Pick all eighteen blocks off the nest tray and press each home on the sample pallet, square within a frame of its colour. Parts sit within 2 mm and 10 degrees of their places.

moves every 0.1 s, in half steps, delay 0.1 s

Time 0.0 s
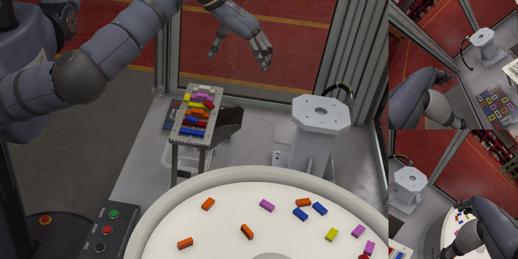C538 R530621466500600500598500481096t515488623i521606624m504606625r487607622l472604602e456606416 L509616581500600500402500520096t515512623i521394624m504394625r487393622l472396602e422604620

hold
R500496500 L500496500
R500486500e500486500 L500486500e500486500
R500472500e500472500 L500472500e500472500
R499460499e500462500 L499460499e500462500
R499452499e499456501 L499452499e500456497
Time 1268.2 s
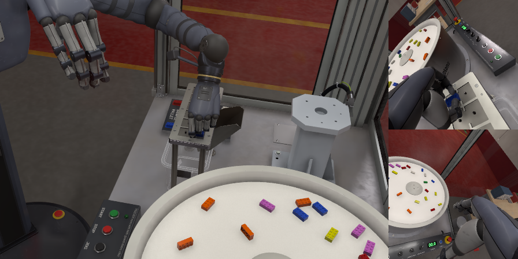C538 R461584395500600500567500426096t515488623i521606624m504606625r487607622l472604602e371569399 L511684477500600500519500598003t519467609i518442611m506455563r490457555l478459551e480644568

L505482497504500501500t502477484i505521482
L499494499501500501500i505522482
L493504502494498497500t502476482i505523481
L500494500499498499500
L504482496504500501500
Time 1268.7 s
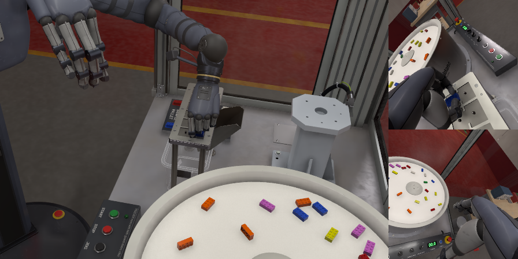C538 R461584395500600500567500426096t515488623i521606624m504606625r487607622l472604602e371569399 L511684477500600499518501598003t519467608i518442611m506455563r490457555l478459551e479644569

L499492499501500501500
L493504502494500497500e497492516
L499494501499500499500
L503482497504500501500
L499494499501500501500
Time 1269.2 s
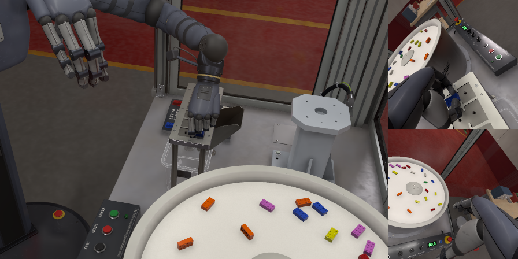C538 R461584395500600500567500426096t515488623i521606624m504606625r487607622l472604602e371569399 L511684477499600501519500598003t519467608i518442611m506455563r490457555l478459551e480643569

L495504503494500497500
L499494501499500499500
L504482496504500501500
L499494499501500501500
L495504503496500496500
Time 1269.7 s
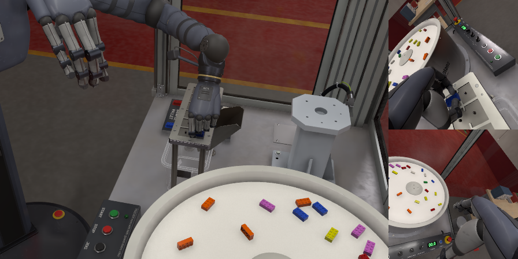C538 R461584395500600500567500426096t515488623i521606624m504606625r487607622l472604602e371569399 L511684477498600502519499598003t519467609i519442611m506455563r490457555l478459551e480643568

L499494501499500499500
L504484496506500503500
L499494499501498501500
L495504503494498497500
L499494501499500499500
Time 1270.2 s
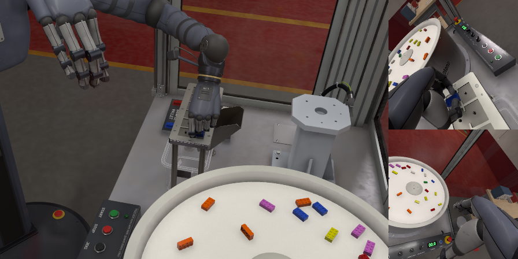C538 R461584395500600500567500426096t515488623i521606624m504606625r487607622l472604602e371569399 L511684477499600500518500598003t519467608i519442611m506455563r490457555l478459551e480643568

L504484498504500501500
L499494499500500500500
L495504503496500496500
L499494501499500499500
L505484497506500503500
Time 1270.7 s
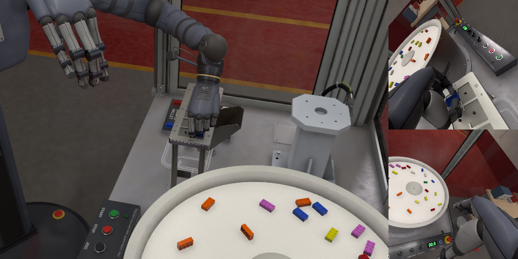C538 R461584395500600500567500426096t515488623i521606624m504606625r487607622l472604602e371569399 L511684477500600499519501598003t519467608i518442611m506455563r490457555l478459551e480643569

L499494499501500501500
L495504503496500496500
L499494501499500499500
L504484498504500501500
L499494499500500500500
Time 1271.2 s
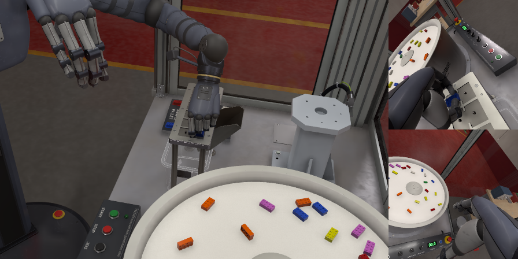C538 R461584395500600500567500426096t515488623i521606624m504606625r487607622l472604602e371569399 L511684477499600501519499598003t519467608i518442611m506455563r490457555l478459551e480643569

L495504503494498497500
L499494501499500499500
L505484497506500503500
L499494499501500501500
L495504503496500496500
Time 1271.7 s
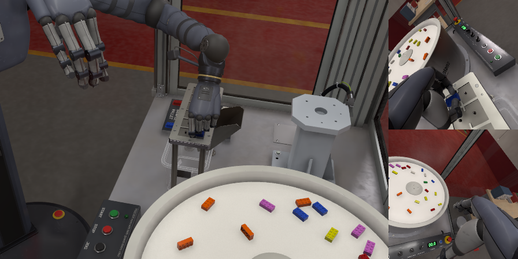C538 R461584395500600500567500426096t515488623i521606624m504606625r487607622l472604602e371569399 L511684477498600502519499598004t519467609i519443611m506455563r490457555l478459551e480643568

L499494501499500499500
L504484498506500503500
L499494499501500501500
L493504502494500495500
L499494501497500497500
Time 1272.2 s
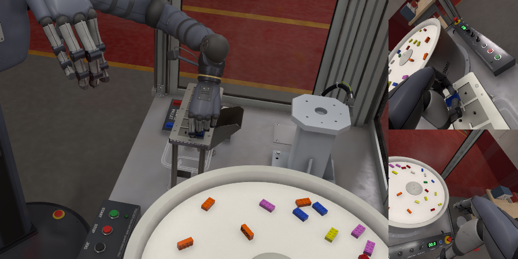C538 R461584395500600500567500426096t515488623i521606624m504606625r487607622l472604602e371569399 L511684477499600500519500598004t519467608i519442611m506455563r490457555l478459551e480643568

L504484498504500504500
L499494499501498501500
L493504502496498496500
L499494501499500499500
L504484498504502504500
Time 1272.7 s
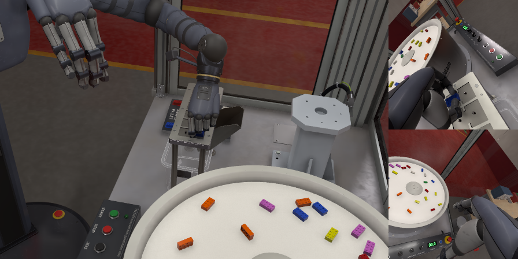C538 R461584395500600500567500426096t515488623i521606624m504606625r487607622l472604602e371569399 L511684477500600499518501598003t519467608i518442611m506455563r490457555l478459551e480643569

L499494499501500501500
L493504502496498496500
L499494501497500497500
L504484498503500503500
L499494499501500501500
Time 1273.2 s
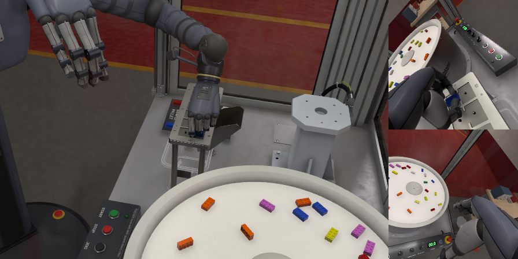C538 R461584395500600500567500426096t515488623i521606624m504606625r487607622l472604602e371569399 L511684477499600500519500598003t519467608i518442611m506455563r490457555l478459551e480643569

L493504502496500496500
L499494501499500499500
L505484497506500503500
L499494499501500501500
L493504502496500496500
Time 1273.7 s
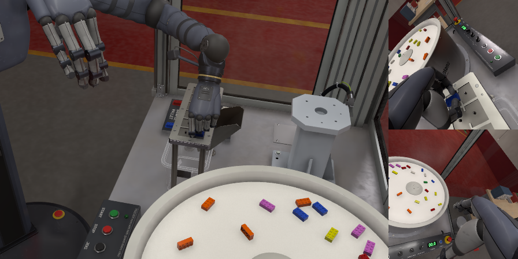C538 R461584395500600500567500426096t515488623i521606624m504606625r487607622l472604602e371569399 L511684477498600502519498598004t519467609i519443611m506455563r490457555l478459551e480644568

L499494501499500499500
L505482497504500504500
L503486497503500503500
L500492500497500497500
L500494500
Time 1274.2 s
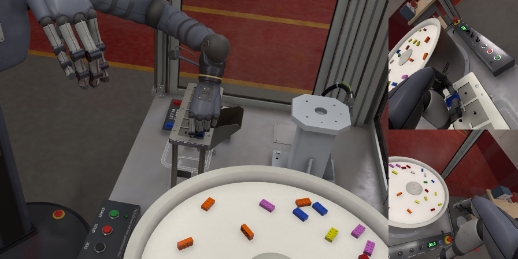C538 R461584395500600500567500426096t515488623i521606624m504606625r487607622l472604602e371569399 L511684477498600502519499598003t519467609i519442611m506455563r490457555l478459551e480644567

hold
hold
hold
L496502502497498497500
L492504503
L500492500503500500500
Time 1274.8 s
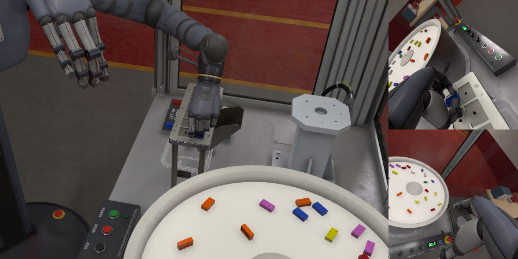C538 R461584395500600500567500426096t515488623i521606624m504606625r487607622l472604602e371569399 L511684477499600499519501598004t519467608i519442611m506455563r490457555l478459551e480643569

L504482496507502504500
L499492499500500500500
L495504503493498496500
L499492501499500499500
L504482496506500503500
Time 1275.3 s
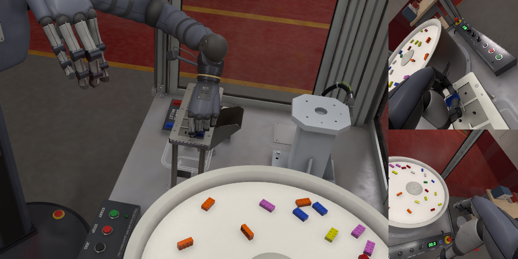C538 R461584395500600500567500426096t515488623i521606624m504606625r487607622l472604602e371569399 L511684477500600499518501598004t519467608i518442611m506455563r490457555l478459551e480643569

L499492499501500501500
L495504503494500497500
L499492501499500499500
L503482497504500501500
L499492499500500500500
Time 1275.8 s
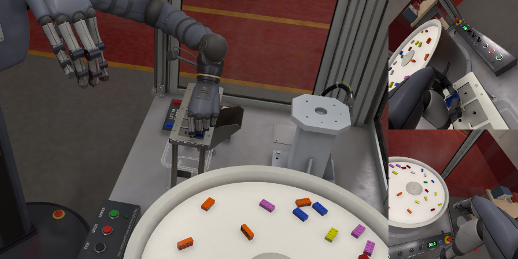C538 R461584395500600500567500426096t515488623i521606624m504606625r487607622l472604602e371569399 L511684477499600500519500598003t519467608i518442611m506455563r490457555l478459551e480643569

L495504503494500497500
L499492501499500499500
L504482496506500503500
L499492499501500501500
L493504502496500496500
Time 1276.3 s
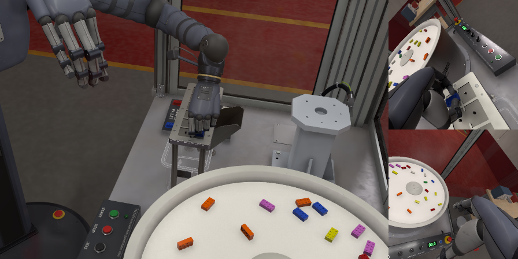C538 R461584395500600500567500426096t515488623i521606624m504606625r487607622l472604602e371569399 L511684477498600502519499598003t519467608i518442611m506455563r490457555l478459551e480644568

L499494501497500497500
L504482498504500501500
L499492499501500501500
L493504502494498497500
L499494501499498499500
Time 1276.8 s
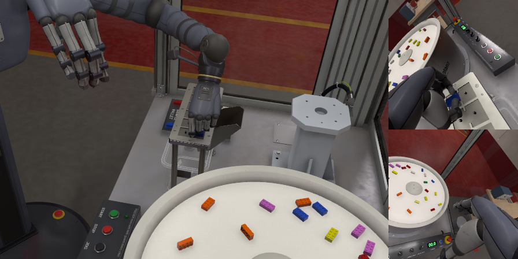C538 R461584394500600500567500426096t515488623i521606624m504606625r487607622l472604602e371569399 L511684477499600501519499598003t519467608i519442611m506455563r490457555l478459551e480643568

L505482497506500503500
L499494499501500501500
L493504502493500496500e495492517
L499494501499500499500
L505482497506500503500
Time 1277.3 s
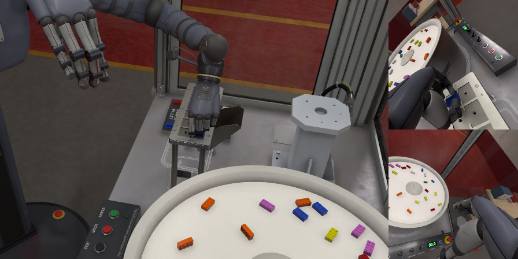C538 R461584395500600500567500426096t515488623i521606624m504606625r487607622l472604602e371569399 L511684477500600499518501598003t519467608i518442611m506455563r490457555l478459551e480643569

L499494499501500501500
L493504502494500495500
L499494501499500499500
L505482497504500504500
L499494499501500501500
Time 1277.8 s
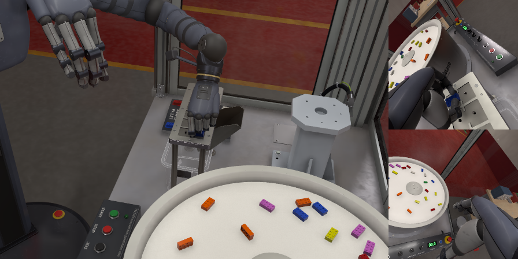C538 R461584395500600500567500426096t515488623i521606624m504606625r487607622l472604602e371569399 L511684477499600500519500598003t519467608i518442611m506455563r490457555l478459551e480643569

L493504502494500495500
L499494501499500499500
L505482497506500503500
L499494499501500501500
L493504502494500495500
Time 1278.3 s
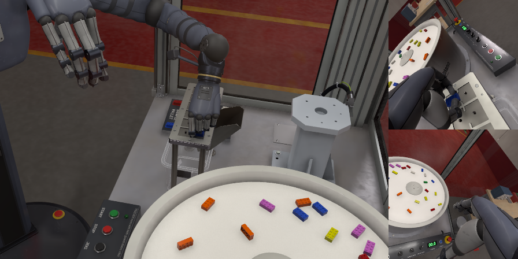C538 R461584395500600500567500426096t515488623i521606624m504606625r487607622l472604602e371569399 L511684477498600502519499598003t519467608i518442611m506455563r490457555l478459551e481643568

L499494501497500497500
L505484497504500504500
L499494499501500501500
L493504502496498496500
L499494501499500499500
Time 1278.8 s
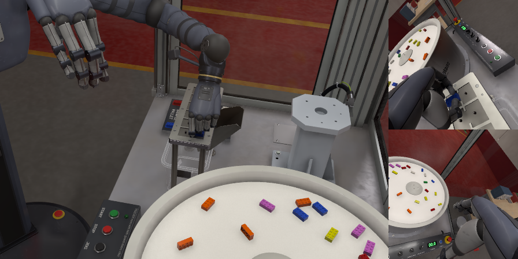C538 R461584395500600500567500426096t515488623i521606624m504606625r487607622l472604602e371569399 L511684477498600501519499598004t519467608i519442611m506455563r490457555l478459551e480643568

L505484497504500504500
L499494499501500501500
L493504502494500495500
L499494501497500497500
L505484497506500503500
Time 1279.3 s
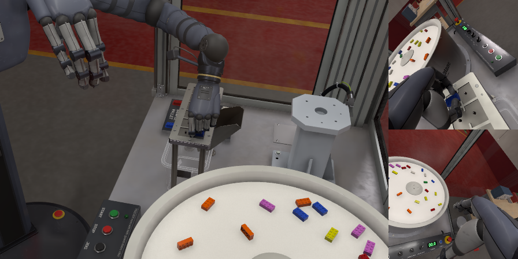C538 R461584395500600500567500426096t515488623i521606624m504606625r487607622l472604602e371569399 L511684477500600499519501598004t519467608i518442611m506455563r490457555l478459551e480643569

L499494499501500501500
L493504502496500496500
L499494501499500499500
L505484497504500504500
L499494499501500501500
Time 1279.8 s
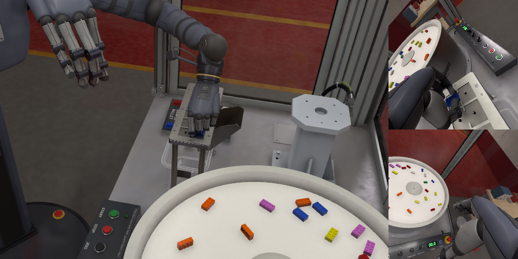C538 R461584395500600500567500426096t515488623i521606624m504606625r487607622l472604602e371569399 L511684477499600500519500598003t519467608i518442611m506455563r490457555l478459551e480643569

L493504502494500495500
L499494501499500499500
L504484498506500503500
L499494499501500501500
L492506503496498496500
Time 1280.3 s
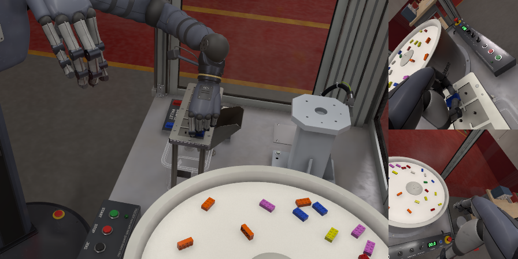C538 R461584395500600500567500426096t515488623i521606624m504606625r487607622l472604602e371569399 L511684477498600501519499598004t519467609i518442611m506455563r490457555l478459551e481643568

L493502505500500500500t501482489i503516489
L507486498503500503500
L507492495
Lt502481487i504517487
Li504518487
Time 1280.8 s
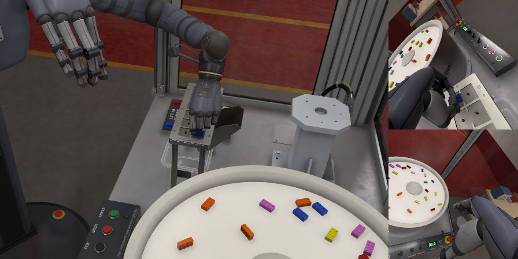C538 R461584395500600500567500426096t515488623i521606624m504606625r487607622l472604602e371569399 L511682477498600501519500598000t519459605i520450606m506455563r490457555l478459551e481643568

Lt502481487
Lt502483488i504516488m500500499r500499499l500499499
L499484504493500499500t501487491i503511491m500500501r500500501l500500501
L499464507484500499500t499499497i500498497m500501505l501502503
L496464507484500499500t499512501i499486501m500501507r500502508l501501506
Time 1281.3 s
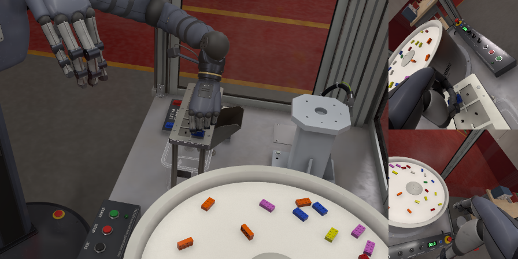C538 R461584395500600500567500426096t515488623i521606624m504606625r487607622l472604602e371569399 L511681477499600499519501598000t519459605i519450607m507455562r490457555l478458550e481642569

L497482503t498516502i498483502m500501506r500502506l501502505
Lt499513502
Li499495501m500500505r500500502l500500502
Lt500501500m500500505r500500502l500500502
Lt500499501i500501500r500500502
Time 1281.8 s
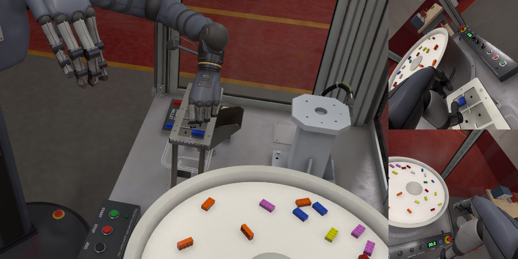C538 R461584395500600500567500426096t515488623i521606624m504606625r487607622l472604602e371569399 L511677478499600492519508598014t517473606i517433608m507456571r490459563l479461557e480640572

L499506501r500500502l500500502
L500524503t500499500l500500501
L501538501i500501500r500501501
L500538500t500499500r500501501
L499530499
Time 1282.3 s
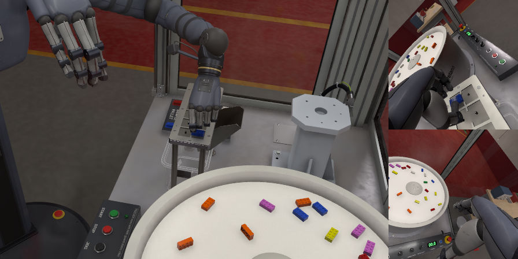C538 R460584395500600500567500426096t515488623i521606624m504606625r487607622l472604602e371569399 L511681478499600492519508598012t517472606i517434608m507456575r490459565l478461559e479642572

L500524500i500501500
L500516500
L499508501
hold
hold
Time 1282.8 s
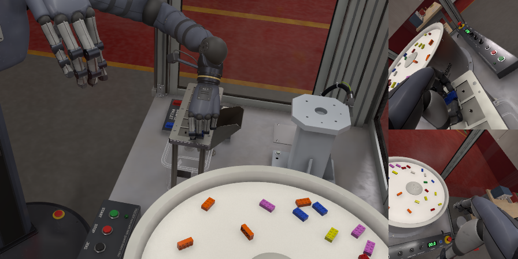C538 R460584395500600500567500426096t515488623i521606624m504606625r487607622l472604602e371569399 L511686478499600492519508598010t517471606i518435608m507456575r490460566l478461559e478644572

Lt500500501i500502500
Lt500496501i500505500
Li500506500
Li500501499
Lt500498500i500500499
hold
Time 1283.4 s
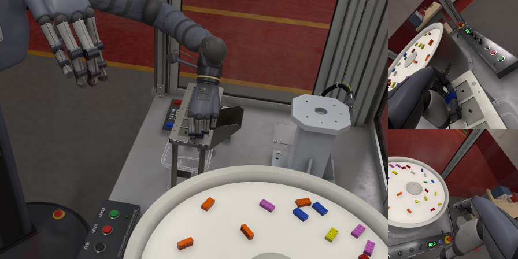C538 R460584395500600500567500426096t515488623i521606624m504606625r487607622l472604602e371569399 L511686478499600492519508598005t518467606i518438609m507456575r490460566l478461559e478644572

Lt500498498i501508497m500500499r500500499
Lt501490494i503515492m500500497r500500497l501500498
Lt502483490i504521487
L500502500t502482490m500500497r500500497l501499497
Lt502481489i504521487m500500497r500500497
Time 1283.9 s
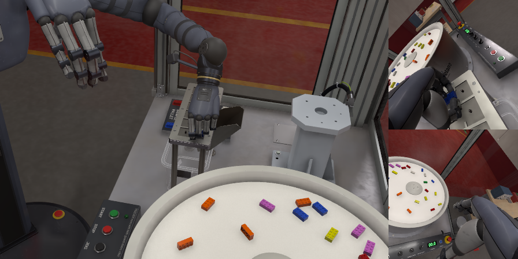C538 R460584395500600500567500426096t515488623i521606624m504606625r487607622l472604602e371569399 L511687478499600492519508598003t518466605i518439608m507456572r490460564l479461558e478644572

Lm500500497r500500497l500500498
Lm500500497r500500497l500500498
Lt502481489m500500497r500500497l500500498
hold
Li504521486m500500497r500499498l500499498
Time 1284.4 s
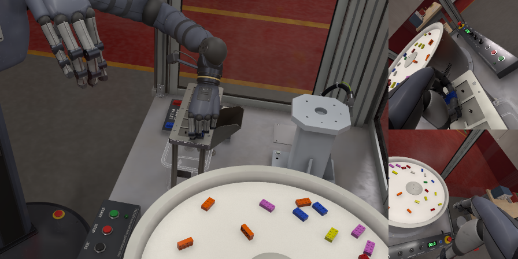C538 R460584395500600500567500426096t515488623i521606624m504606625r487607622l472604602e371569399 L511686478499600492519508598003t518466606i519439608m507456567r490460559l479460554e478644572

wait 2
Lm500499498r499499499l500499498
L500502500
L500498500
L500496500r500498499
Lt502483490i504519488
L500494500t501487493i503515491m500499499r500499499
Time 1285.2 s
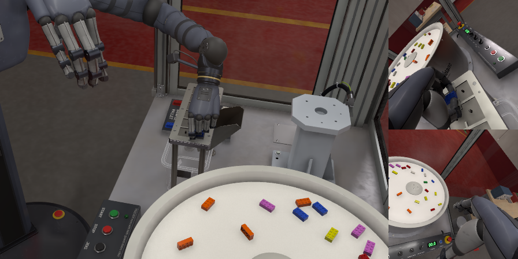C538 R461584395500600500567500426096t515488623i521606624m504606625r487607622l472604602e371569399 L511686478499600493519508598003t518466606i518440609m507455563r490457556l478458551e478644572

Lt500491495i502512493m500499498r500499499
L500494500500500500500t501489494i503513492m500500499
L500492500501500499500t501487492i503515490
L500492500503500500500t502484491i504517489m500501501
L499492499503500500500t502482489i502519487
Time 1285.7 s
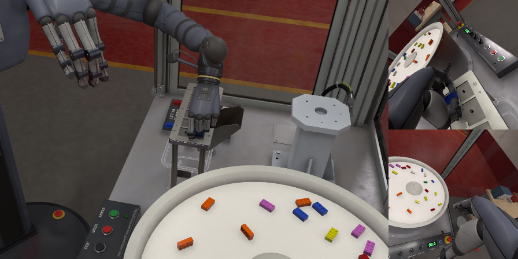C538 R461584395500600500567500426096t515488623i521606624m504606625r487607622l472604602e371569399 L511686478499600493519507598004t518466606i521440609m507455562r490456555l478458550e478644572

L497494500503500500500t502480488i502520486
L500492500t502480487
L500492500503500500500
L500492500504500498500
L500490500
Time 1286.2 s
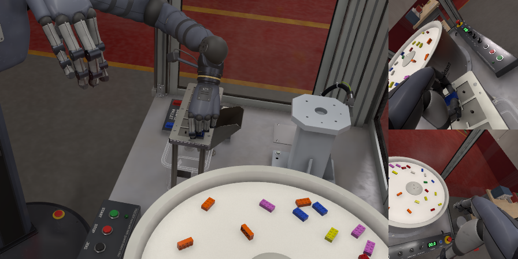C538 R461584395500600500567500426096t515488623i521606624m504606625r487607622l472604602e371569399 L511686478499600497519504598003t518466607i518440609m507455562r490456555l478458550e479644570

L500490500501500499500
L500490500503500500500
L500490500504500498500
hold
L497492500
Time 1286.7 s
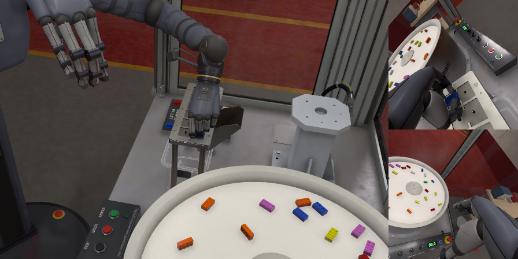C538 R461584395500600500567500426096t515488623i521606624m504606625r487607622l472604602e371569399 L511685478500600499519501598003t518466607i518441609m507455562r490456555l478458550e480643569

Lt502479485
L497492500
Lt502477484i505522485
hold
L497490500
hold
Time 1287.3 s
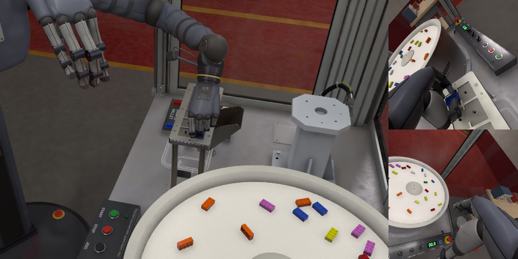C538 R461584395500600500567500426096t515488623i521606624m504606625r487607622l472604602e371569399 L511684477500600500519500598003t518466608i518441610m507455562r490456555l478458550e480643569

L497490500501500499500
hold
L497488500
L497488500500500500500
hold
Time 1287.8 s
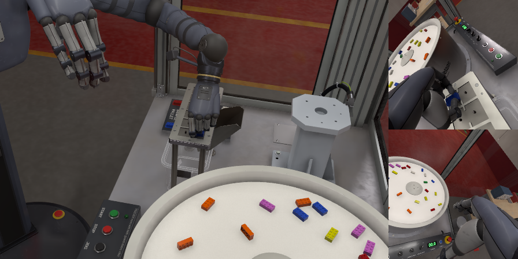C538 R461584395500600500567500426096t515488623i521606624m504606625r487607622l472604602e371569399 L511684477500600501519499598003t518466608i518441610m507455562r490456555l478458550e480643569

L497488500
L499486499501500501500
L503484497502500504500
L497492500499500501500
L489502503494500495500t502476482i505522483
L493498502498500496500
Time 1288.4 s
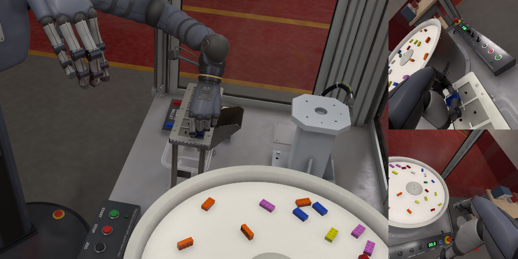C538 R461584395500600500567500426096t515488623i521606624m504606625r487607622l472604602e371569399 L511684477499600500519500598003t518467608i518441610m507455562r490456555l478458550e480643568

L501486499504500504500
L499490499503500503500
L490502502496500496500
L493496502497500497500
L501486499504500504500
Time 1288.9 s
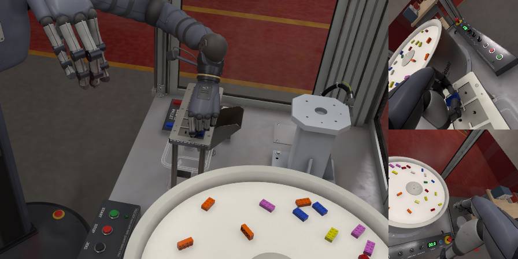C538 R461584395500600500567500426096t515488623i521606624m504606625r487607622l472604602e371569399 L511684477501600499519501598003t518466608i518441610m507455562r490456555l478458550e480643570

L499490499503500503500
L490502502497500495500
L493496502498500496500
L501484499504500504500
L499488499
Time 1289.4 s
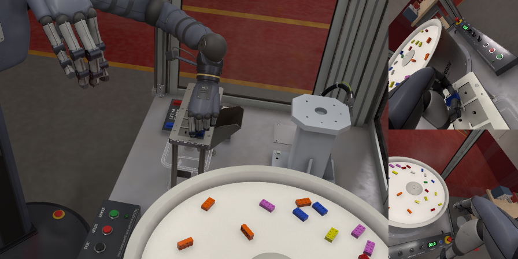C538 R461584395500600500567500426096t515488623i521606624m504606625r487607622l472604602e371569399 L511684477500600500518500598003t518466608i518441611m507455562r490456555l478458550e480643570

L490502502496500496500
L493496502496500496500
L501484499504502504500
L499490499504502504500
L490502502497500495500
